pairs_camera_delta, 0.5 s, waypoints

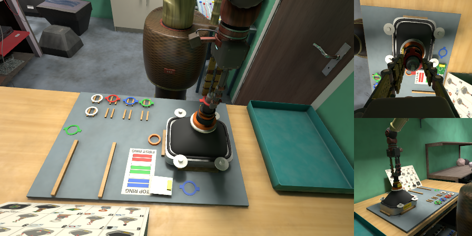R 102 -65 544, -10 65 75, 11 76 -64, 42. Base. Camera 1400, 10 -65 -75

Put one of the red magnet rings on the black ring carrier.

position x=-2 y=+10 z=+14 grip=-8
